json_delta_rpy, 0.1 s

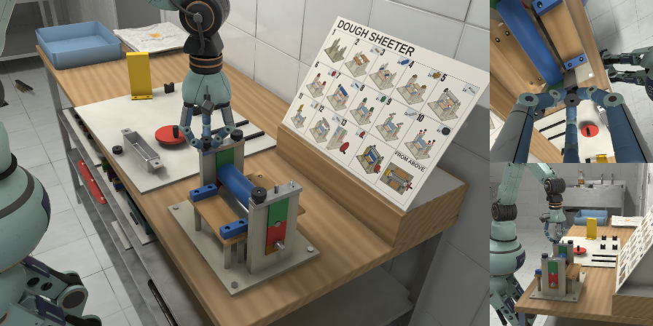R 364 -306 205, -1 0 -100, -55 84 1, 20, tips 0 -17 146, 16 9 145, -16 9 146. Base. Camera 13 -978 660, 46 69 -56, 84 -54 2

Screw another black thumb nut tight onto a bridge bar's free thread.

{"arm": {"rotation": {"roll": 0.0, "pitch": 0.0, "yaw": -8.0}, "grip": 0.03}}
